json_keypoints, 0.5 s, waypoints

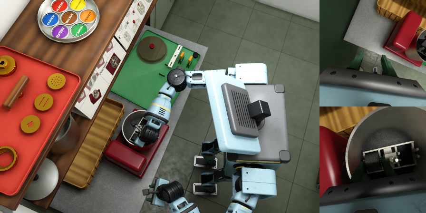R 529 -5 153, 34 -16 -93, -41 -91 1, 48. L 432 301 320, 43 -5 -90, -13 -99 -1, 50. Base. Camera 417 470 1797, 0 -38 -93, -100 -7 3
{"right": {"points": [487.7, 14.4, 264.7, 542.6, 25.9, 153.3, 514.5, -35.7, 153.7]}, "left": {"points": [379.7, 306.7, 427.8, 427.2, 266.0, 319.6, 436.3, 335.7, 320.2]}, "base": [0.0, 0.0, 0.000]}

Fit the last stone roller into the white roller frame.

{"right": {"points": [479.6, -6.3, 321.2, 535.6, 9.9, 209.3, 503.0, -60.7, 209.8]}, "left": {"points": [379.5, 306.3, 428.0, 427.0, 265.5, 319.8, 436.1, 335.3, 320.4]}, "base": [0.2, -0.3, 0.000]}
